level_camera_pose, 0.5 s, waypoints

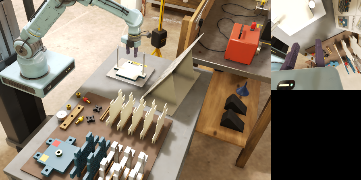R 28 765 1138, 5 99 -9, 75 -10 -66, 42. Base. Camera 962, 3 66 75, 100 -4 0
R507691535505599491575490434042 B500500500

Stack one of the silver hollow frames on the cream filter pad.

R502688486525597498542487410042
